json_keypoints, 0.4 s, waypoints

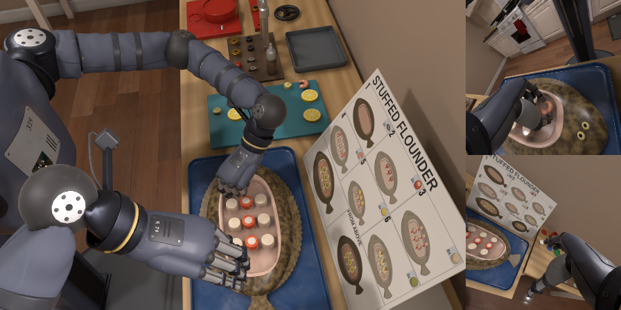R 458 -259 310, 0 0 -100, 100 0 0, 96, tips 15 -12 123, 21 106 124, 4 106 125, -13 107 122, -28 104 102. L 483 36 39, 0 0 -100, 77 64 0, 17, tips 15 -25 124, 15 -68 125, 7 -45 63, -10 -43 56, -22 -41 51. Base. Camera 565 -485 824, -9 62 -78, 99 0 -11
{"right": {"points": [458.2, -259.4, 430.1, 400.2, -259.4, 310.1, 516.2, -259.4, 310.1], "thumb": [14.9, -12.0, 123.1], "index": [21.1, 105.6, 124.2], "middle": [4.0, 106.3, 125.3], "ring": [-12.5, 106.7, 121.6], "little": [-28.1, 104.3, 102.2]}, "left": {"points": [483.1, 35.9, 158.7, 497.4, 48.0, 38.7, 469.2, 24.4, 38.6], "thumb": [15.3, -24.7, 124.2], "index": [15.2, -67.9, 125.1], "middle": [6.8, -45.0, 62.7], "ring": [-10.0, -42.7, 55.8], "little": [-21.6, -41.3, 50.8]}, "base": [0.0, 0.0, 0.000]}

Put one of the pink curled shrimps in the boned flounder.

{"right": {"points": [458.1, -259.3, 430.2, 400.0, -259.2, 310.2, 516.0, -259.2, 310.1]}, "left": {"points": [483.2, 35.7, 156.8, 497.7, 48.0, 36.9, 469.1, 24.0, 36.7], "thumb": [15.4, -23.2, 124.2], "index": [15.3, -68.5, 125.2], "middle": [6.8, -44.6, 62.7], "ring": [-10.1, -43.0, 55.6], "little": [-21.2, -41.1, 51.0]}}
